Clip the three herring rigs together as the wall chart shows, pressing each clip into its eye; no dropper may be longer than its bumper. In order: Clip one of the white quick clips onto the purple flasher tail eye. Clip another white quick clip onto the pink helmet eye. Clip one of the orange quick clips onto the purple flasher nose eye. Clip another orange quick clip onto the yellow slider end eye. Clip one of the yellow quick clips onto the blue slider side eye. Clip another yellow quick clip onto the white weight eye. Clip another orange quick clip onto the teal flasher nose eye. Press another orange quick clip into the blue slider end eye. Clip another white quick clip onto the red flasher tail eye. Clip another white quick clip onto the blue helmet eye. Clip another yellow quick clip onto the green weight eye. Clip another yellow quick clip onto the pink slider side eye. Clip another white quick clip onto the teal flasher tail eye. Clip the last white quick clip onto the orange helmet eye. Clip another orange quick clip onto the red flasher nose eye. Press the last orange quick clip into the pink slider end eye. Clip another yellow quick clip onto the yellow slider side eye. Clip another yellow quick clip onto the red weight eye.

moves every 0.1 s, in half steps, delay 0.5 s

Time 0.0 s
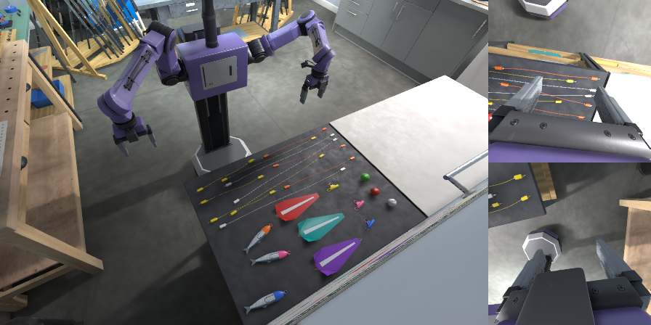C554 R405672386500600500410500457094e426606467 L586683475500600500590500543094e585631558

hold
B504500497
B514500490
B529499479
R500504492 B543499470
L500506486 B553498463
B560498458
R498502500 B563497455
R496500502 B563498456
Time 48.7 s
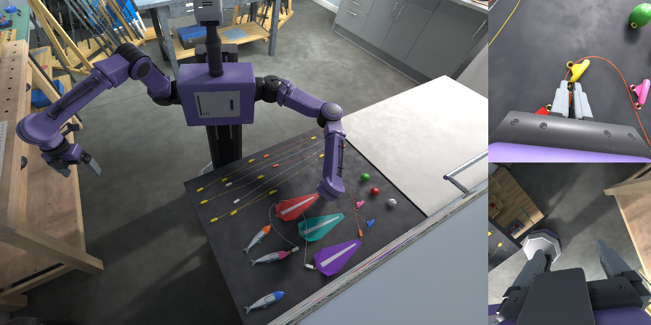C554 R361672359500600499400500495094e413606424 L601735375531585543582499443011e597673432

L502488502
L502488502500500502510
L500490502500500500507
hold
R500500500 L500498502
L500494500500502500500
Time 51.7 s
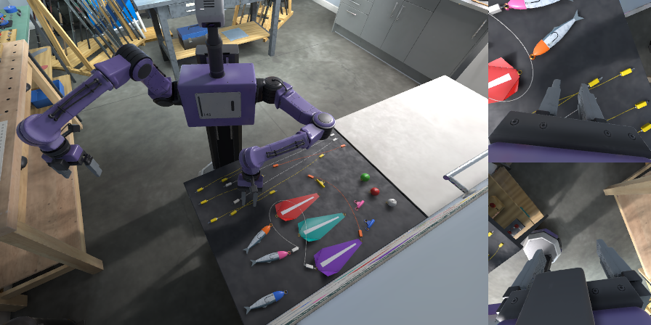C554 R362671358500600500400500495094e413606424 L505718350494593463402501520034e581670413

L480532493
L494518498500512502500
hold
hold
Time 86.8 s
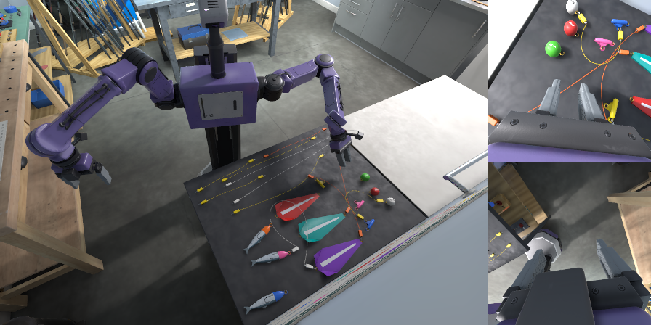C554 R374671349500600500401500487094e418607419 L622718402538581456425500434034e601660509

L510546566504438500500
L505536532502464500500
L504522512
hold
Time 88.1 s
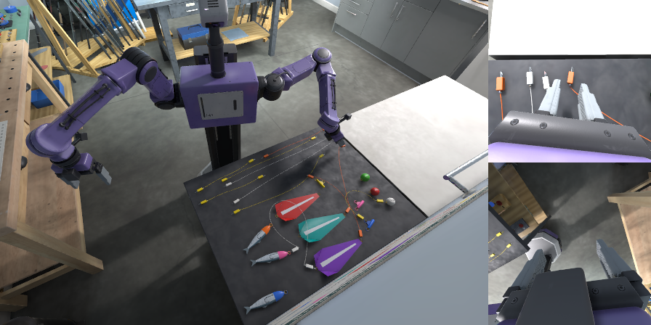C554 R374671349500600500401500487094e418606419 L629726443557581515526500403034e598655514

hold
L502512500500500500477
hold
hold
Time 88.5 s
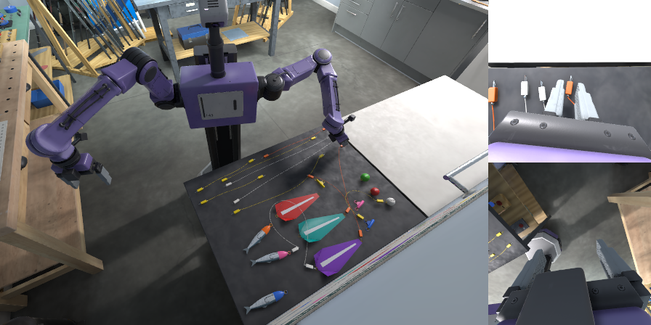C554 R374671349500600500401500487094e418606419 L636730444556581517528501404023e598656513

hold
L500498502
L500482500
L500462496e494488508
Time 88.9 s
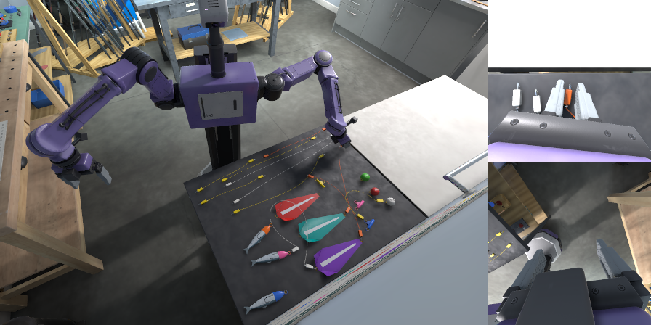C554 R374671349500600500401500487094e418606419 L640734445556581517528500404011e599657513

L497428470500510500500e496484504
L492406438500520500500
L487408396500530500500
L483426362500534500500
L482452337500536500500
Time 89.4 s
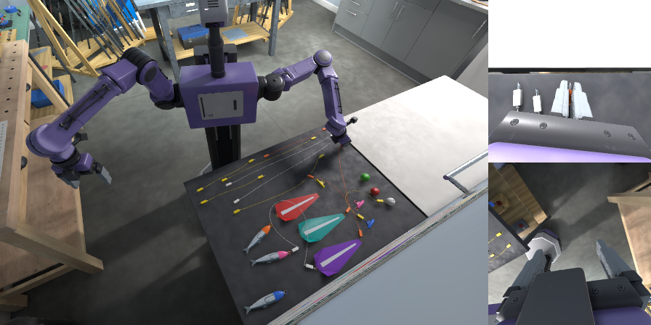C554 R374672348500600500401500487094e418606419 L640733445556581517528501404010e599657513

L480470323500538500500
L477484319500538500500
L477492317498538500500
L475496317498538500500
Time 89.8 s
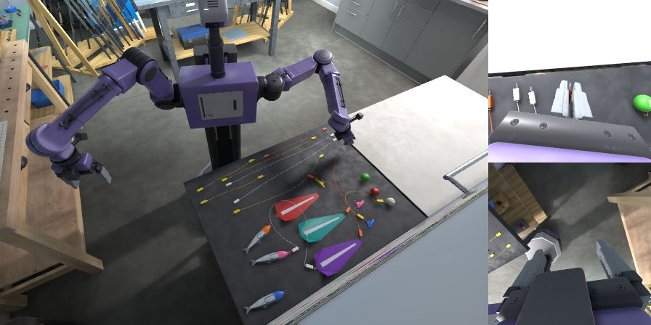C554 R374671349500600500401500487094e418606419 L638720435558581511518501402010e599656512

L477498317498538498500
L477498317498540498500
L477498317498540498500e485546364
L477500317498540498500
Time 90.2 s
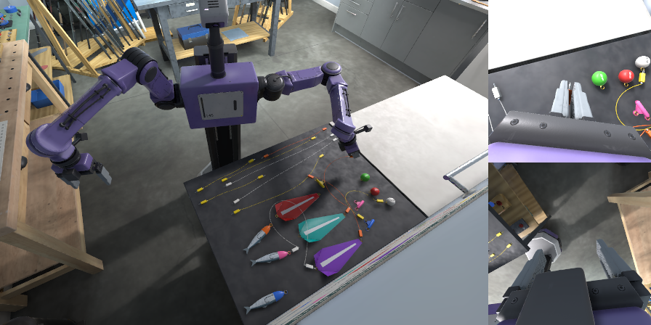C554 R374671348500600500401500487094e418606419 L636715409558581500499501400010e607661494

L477506319498538500500
L478518321498538500500
L478530327498538500500
L482556353498536498500
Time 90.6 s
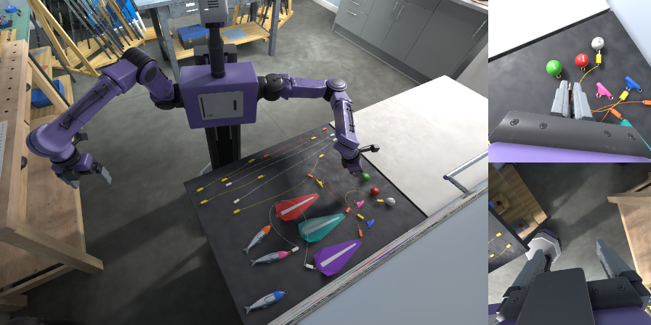C554 R374671348500600500401500487094e418606419 L632715380557581489479501402010e609669473

L485574388496532498500
L492576432496522498500e467538461
L497564466e480534484
L500542488
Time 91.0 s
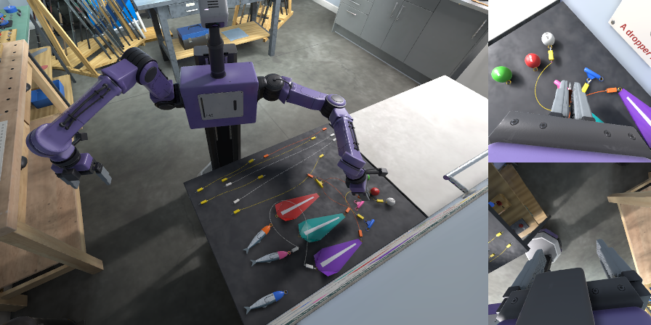C554 R374671348500600500401500487094e418606419 L629716352553582478460501409010e605675451

hold
hold
hold
hold
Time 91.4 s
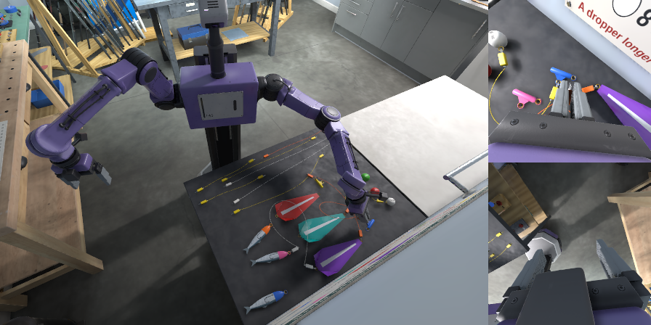C554 R374672348500600500401500487094e418607419 L627726335549581469446501416010e597680436

hold
hold
L504502496
L508504492
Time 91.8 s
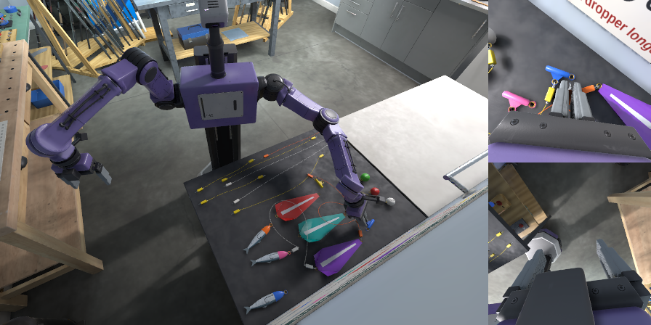C554 R374672348500600500401500487094e418607419 L627730334549581468445500417010e595683436

L512506488
L516510486
L512514488
L508520492498502500500
L504524496
L502526498
L502530498
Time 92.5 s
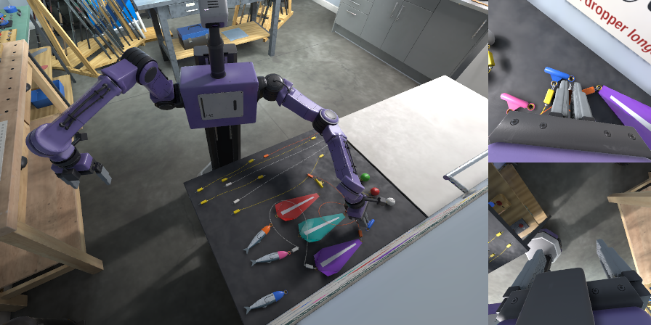C554 R374671349500600500401500487094e418607419 L628731333549581468445500417010e595683435

L502538498
L504542496
L504548496
L504550496
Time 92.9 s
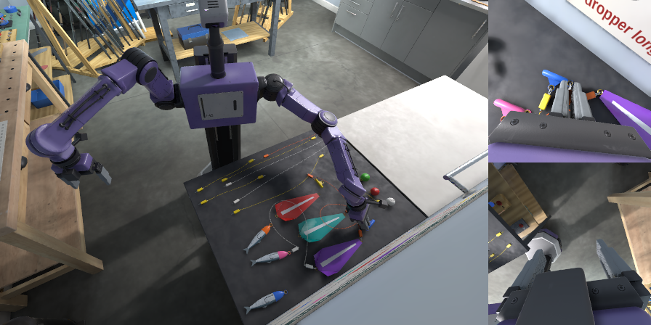C554 R374672348500600500401500487094e418607419 L629733332549581467444500417010e593684433

hold
hold
hold
L504518498
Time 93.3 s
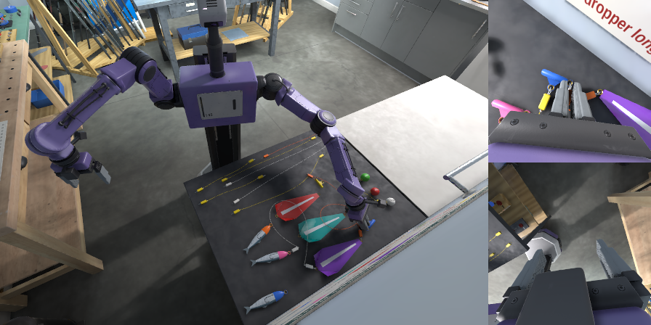C554 R373671349500600499401500487094e418606419 L629734332550580466444499417011e593685433

L502494500
L502490500
L502492500504500504510
L500492500502500502507
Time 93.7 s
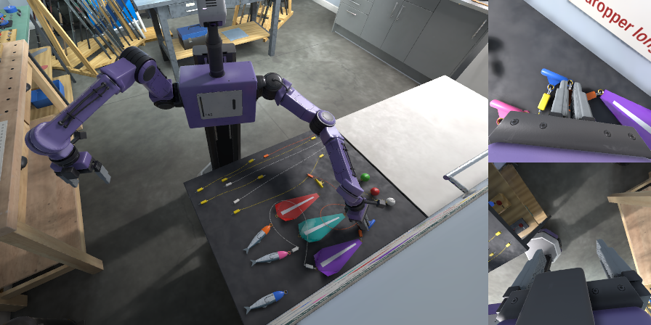C554 R373671350501600499401500487094e418607419 L629734332550579465444499417011e593685433

L498488504500498500500
L498460514500494500500
L499432530502486502516
L498416570504476506500
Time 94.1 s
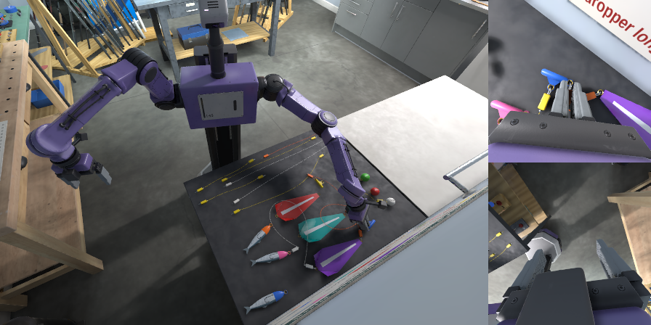C554 R374672348500600500401500487094e418607419 L630734331549581467444500417013e593684433

L495422612504464508500e552464575
L492444648506458510500e558472597
L490468668506454510500
L492486676506452510500
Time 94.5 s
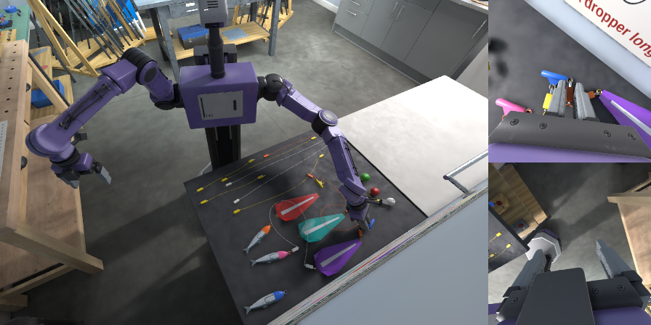C554 R374671349500600500401500487094e418607419 L629731332549581468445500416017e594683433

L492494678504452510500
L489500680504452512500
L489500680504452512500
L487502682504452514500
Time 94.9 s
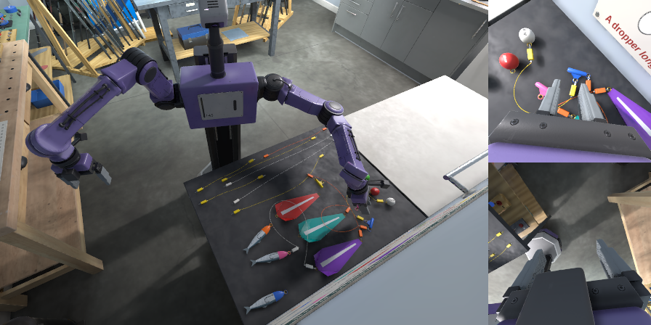C554 R374671349500600500401500487094e418607419 L629719349551583478461499408033e601678443

L489502682504452512500
L489502682502452512500
L489500680502452512500
L487500680500450514500
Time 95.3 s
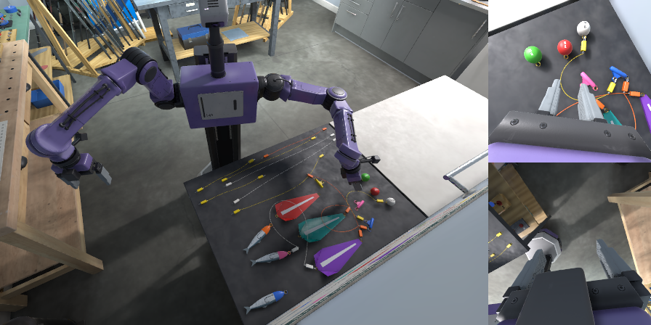C554 R374671348500600500401500487094e418606419 L627718376550586491485499401033e608673462

L487502680500450514500e455454637
L489504680500452512500e440456641
L490510676498452512500e429464634
L490524660498456510500e425476624
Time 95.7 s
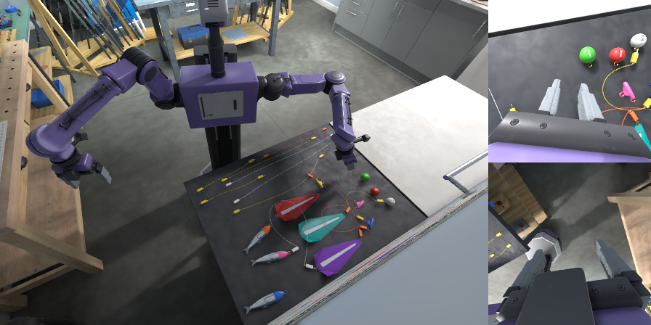C554 R374671348500600500401500487094e418606419 L626718403545589503509499400033e609665482

L489540636498460510500e434490596
L492548594498470508500e454500561
L495546552500480506500
L497534522
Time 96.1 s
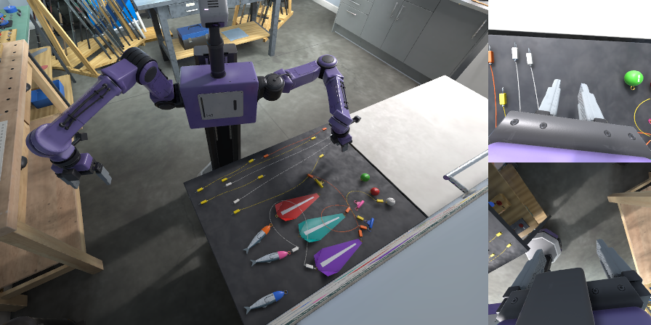C554 R374671349500600500401500487094e418606419 L624718431538592513534499406033e603658504

L500520508500494502500
hold
hold
hold
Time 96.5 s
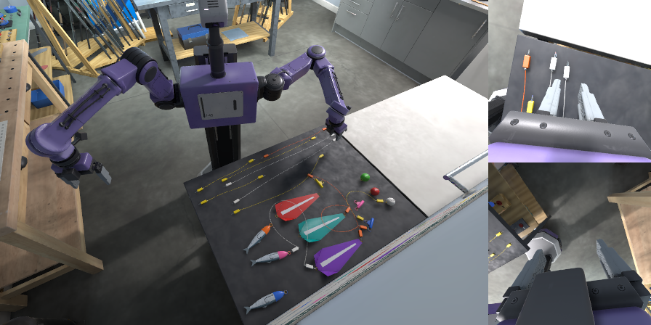C554 R374671349500600500401500487094e418606419 L623724451530594518552499415033e593655521

hold
L518508510500500500489
L535516521500498500500
L549528529
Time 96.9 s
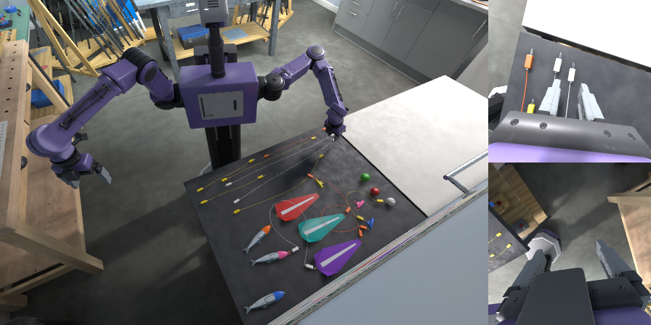C554 R374671348500600500401500487094e418606419 L623727452528594519555500417033e592656522

L551534529500496498500
L539534523
L524530513
L510520504500500500500
